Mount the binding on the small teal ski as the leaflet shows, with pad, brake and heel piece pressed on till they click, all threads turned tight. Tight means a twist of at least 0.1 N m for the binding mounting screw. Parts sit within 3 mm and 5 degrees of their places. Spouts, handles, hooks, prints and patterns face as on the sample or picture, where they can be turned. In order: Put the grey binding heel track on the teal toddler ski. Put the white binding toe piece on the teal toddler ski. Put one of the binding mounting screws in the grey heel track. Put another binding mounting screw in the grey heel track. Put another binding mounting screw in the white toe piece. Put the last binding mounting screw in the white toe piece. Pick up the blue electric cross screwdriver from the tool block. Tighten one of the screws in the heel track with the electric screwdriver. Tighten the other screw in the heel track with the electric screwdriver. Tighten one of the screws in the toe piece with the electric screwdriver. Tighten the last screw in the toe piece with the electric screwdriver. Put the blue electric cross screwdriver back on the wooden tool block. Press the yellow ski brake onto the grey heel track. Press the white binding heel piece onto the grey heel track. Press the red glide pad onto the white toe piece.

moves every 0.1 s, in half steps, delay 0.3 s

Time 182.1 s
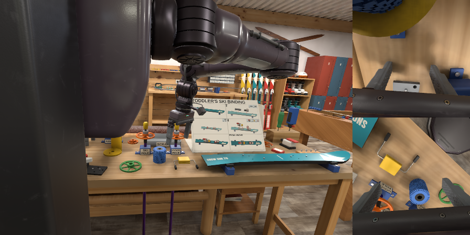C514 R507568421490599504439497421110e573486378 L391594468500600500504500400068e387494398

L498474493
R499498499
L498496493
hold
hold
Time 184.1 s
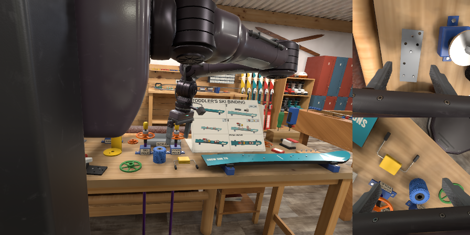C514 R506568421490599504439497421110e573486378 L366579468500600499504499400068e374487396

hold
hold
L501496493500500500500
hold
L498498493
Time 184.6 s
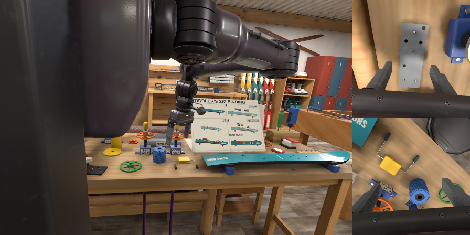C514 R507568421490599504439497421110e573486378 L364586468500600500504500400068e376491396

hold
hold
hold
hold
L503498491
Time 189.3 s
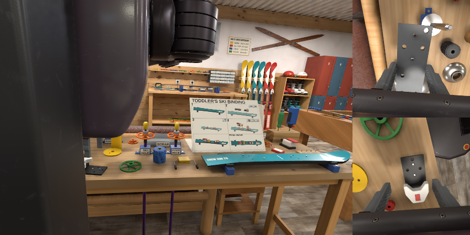C514 R421578403500600500494500400074e490482414 L358534453500600500504500400051e353454380

L489584459
L497600480
L501600490
L501596493
L501578493
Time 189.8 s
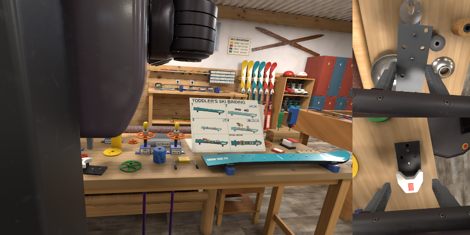C514 R418579402500600500496500400074e485481413 L353549440500600500504500400051e340459370

L501554493
L501528496
L501510496
hold
hold
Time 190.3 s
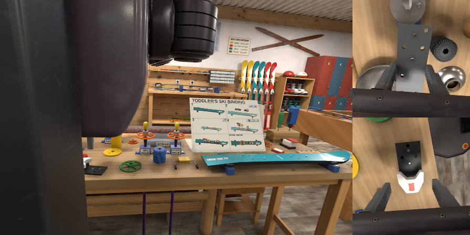C514 R418579402500600500496500400074e485481413 L353568439500600500504500400051e340468372

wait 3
R504498498 L504496501
L504496504
hold
R503500500 L504498498
hold
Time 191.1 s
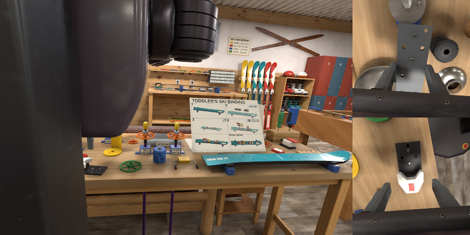C514 R419579402500600500496500400074e486481413 L353568440500600500504500400051e340468373

hold
R503514497500498500500
R503532500
R503544500500498500500
R501544499
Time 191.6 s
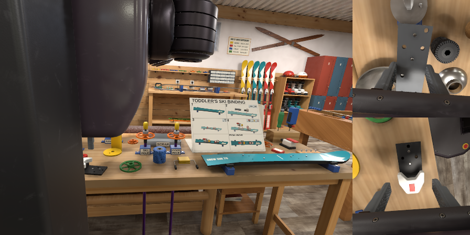C514 R419579403500600500496500400074e485481413 L354568440500600500504500400051e340468373

R503536497
R504526498
R503512497
R501502499
hold
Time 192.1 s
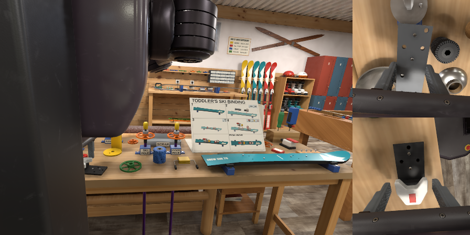C514 R419591403500600500497500400074e484488412 L354568440500600500504500400051e340468373

hold
R501498499500500500460 L504494481
R503498497500500500460 L504490463
R503498497500500500460 L505484447
R503498497501500501460 L508482439
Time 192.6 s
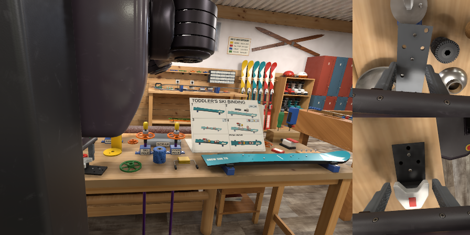C514 R419591403500600500497500400074e484488412 L354568439500600500504500400051e339468372

R501498499501500501460 L508484433
R501500499500500500490 L508484436
R503500500500500500490 L507486449
R503496500500500500490 L506490462
R503484500 L504494479
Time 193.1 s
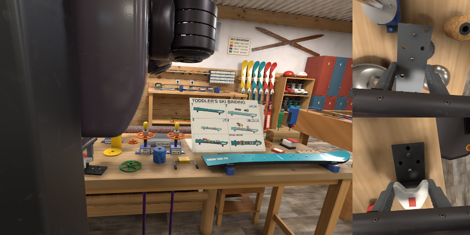C514 R419591403500600500497500400057e483488412 L355564423500600500504500400051e331467359

R501466499
R503442497
R503424497e509452505 L504498498e502500504
R501416499e506430503
R503420497e500432497
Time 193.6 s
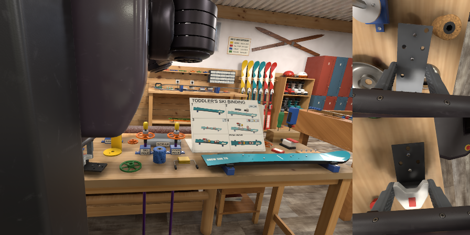C514 R419582403500600500497500400057e485484412 L355563418500600500504500400051e329467355

R503440497e501442496
R501460499e496454493
R501480499e498474496
hold
hold
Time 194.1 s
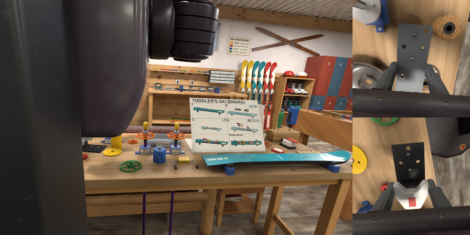C514 R419567403501600500497500400057e486468412 L356563418500600500504500400051e329467355

hold
B500499500
B499495501
B498490503
B496484504
R507498498 B495478505
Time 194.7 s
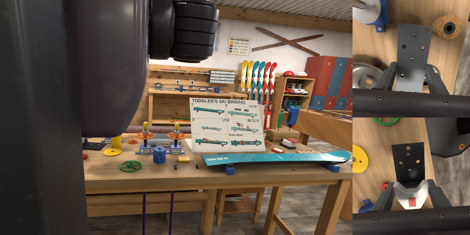C514 R419566403501600500497500400057e486467412 L356564418500600500504500400051e329467355

B494472506
B493468508
B492463509
B491459510
B490455510
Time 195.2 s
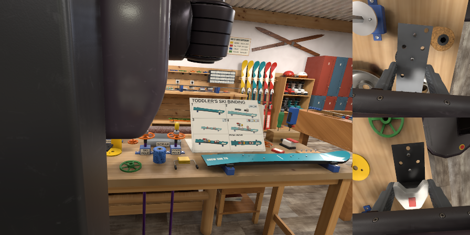C514 R431566401501600500500500400057e498467412 L367563415500600500506500400051e342467351

B490451511
B489446513
B488442514
B487440514
B487437515
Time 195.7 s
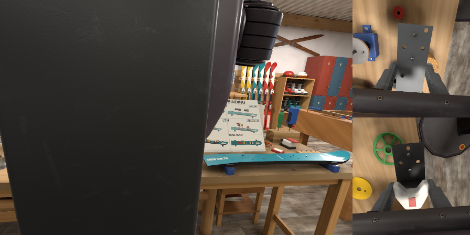C514 R453566398501600500504500400057e520467412 L389563410500600500511500401051e367467345

B486434515
B486432516
B486431516
B486430517
B485429517
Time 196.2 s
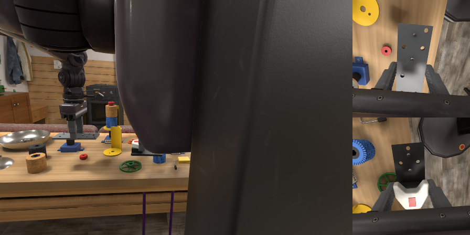C514 R481566397501600500509500400057e550467414 L417563405500600500516500401051e401467338

B485429517
B485428517
B485429517
B485430516
B486432516
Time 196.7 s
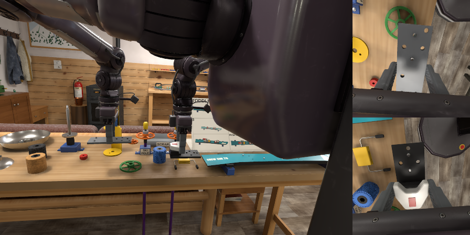C514 R516566397501600500515500401057e583467418 L451563400500600500522500402051e440467333

B486433516
B487435515
B487438514
B488441514
B488444514
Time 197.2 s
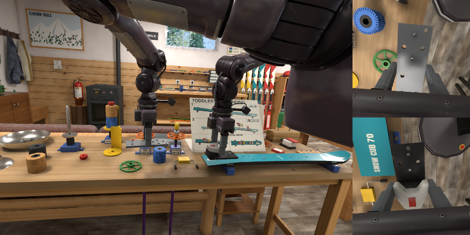C514 R549566399501600500522500402057e615467424 L485563398500600500528500404051e477467330

B489447513
B489452511
B490456510
B492460509
B493465509
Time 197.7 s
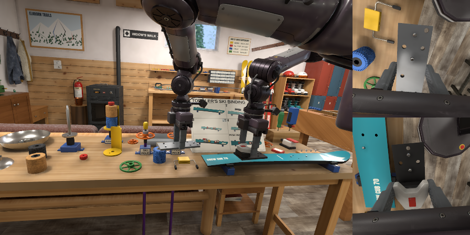C514 R577566402501600500527500404057e640467430 L512563398500600500533500406051e507467330

B494470507
B494475506
B496481505
B497486503
B498491502
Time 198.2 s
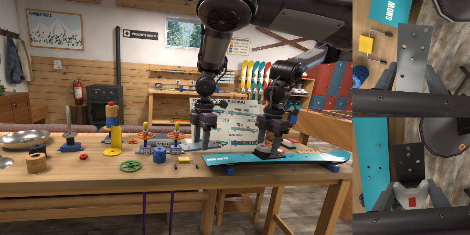C514 R594566405500600500530500404057e656467435 L530563399500600500536500407051e526467330

hold
hold
hold
R511498502500488500500 L510500501500512500500
R522500509500474500500 L521500506500524500500
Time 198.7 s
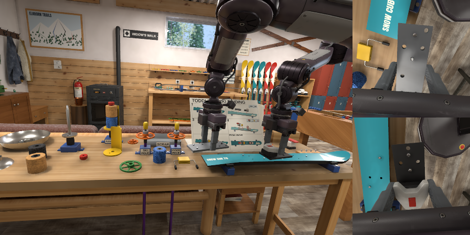C514 R599566406501600500531500405057e659467436 L534563399500600500537500407051e530467330

R532500516499460501500 L534502513501538501500
R540502521499450501500 L540504516501550501500
R543502521501442501500 L542506517499558501500
R543502521501440501500e527476509 L542506517500560500500
R542502520500438500500e527474509 L542506517500560500500e510488536
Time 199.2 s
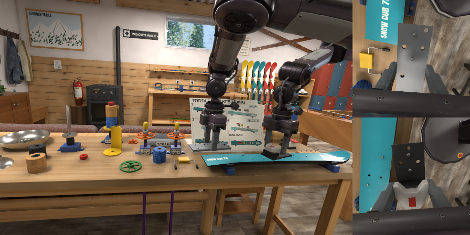C514 R603567408500600500552500414057e664465439 L539565401500600500515500401051e530467334

R543502521500438500500e527478509 L543506516500560500500e513488539
R543502521500438500500e529480508 L543506518501560501500
R545504523500438500500e530480506 L543508518501560501500e507510534
R545504523500438500500e530480506 L544506517500560500500e507514534
R543502521500440500500e530480506 L543506516500560500500e511504535
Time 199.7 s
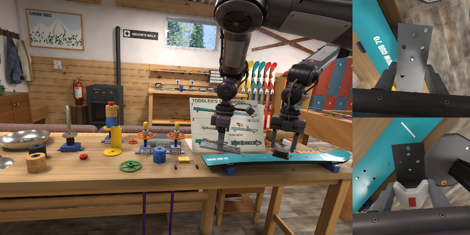C514 R616568415500600500593500463057e672458442 L551567407500600500454500411051e533464343

R542502520500438500500e528480505 L543506518501560499500e515496539
R543502521500438500500e530480503 L544508517500560500500
R545502523500438500500e528482502 L544508517500560500500
R545504523500438500500 L542506517500560500500
R543502521500438500500e543500513 L542506517503560500500
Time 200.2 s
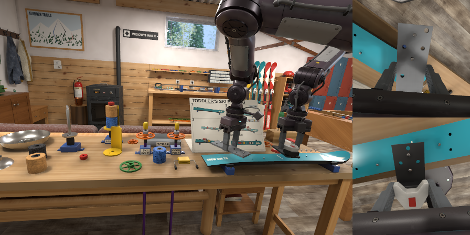C514 R627569421500600500598500520057e681452443 L562570412500600500413500451051e536465353

R543502521500438500500e549518518 L543506516503560500500
R543504521500438500500e559528522 L544506517500560500500
R543504521500438500500e559528519 L543506518500560500500
R543502521500438500500e561528516 L543508518500560500500
R543502521500438500500e561534514 L542506517500560500500
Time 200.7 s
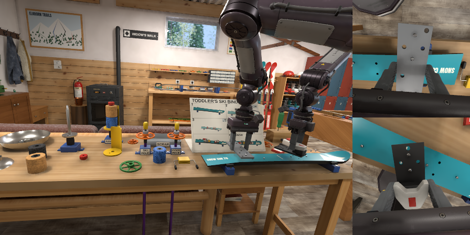C514 R638571428500600500570500572057e693454447 L574572417500600501400500507051e541463362

R542504520500438500500e560534509 L542506517500560500500
R542506520500438500500e560536507 L542508517501562499500
R542508520500440500500e555536502 L540508516503560500500
R537508519500444500500e552534500 L542506517503560500500
R527512512500460500500e531526499 L542508517500560500500
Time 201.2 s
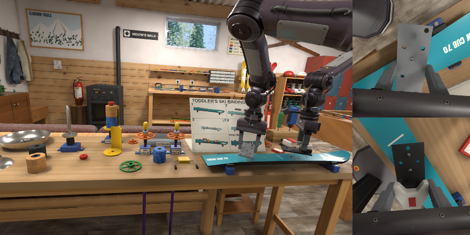C514 R649572433500600500524500597057e710463450 L584574422501600500417500556051e549462373

R514514505500478500500 L540508516500560500500
R504510501500490500500 L539510514500558500500
L534512513500552500500e525520526
R500498497 L526516508500538500500e515526519
L514518502501522499500
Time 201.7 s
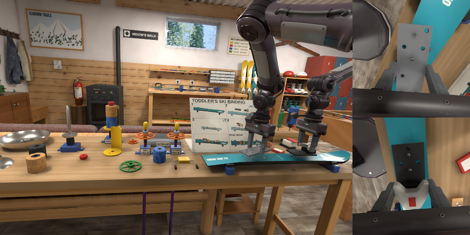C514 R656576438500600499486501599057e718468450 L596577428501600500467500594051e559461382

L506510500501510499500
hold
hold
hold
hold
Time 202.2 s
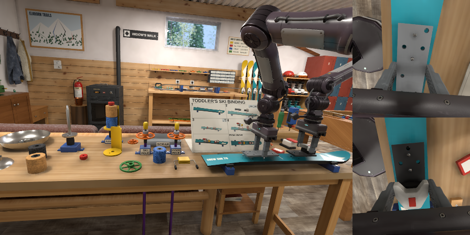C514 R656576438500600499486501599057e718468450 L600581429502600500486500599051e561464384

R498496496 L497500497
hold
R497498497
hold
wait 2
R500500497501498501500 L500502497
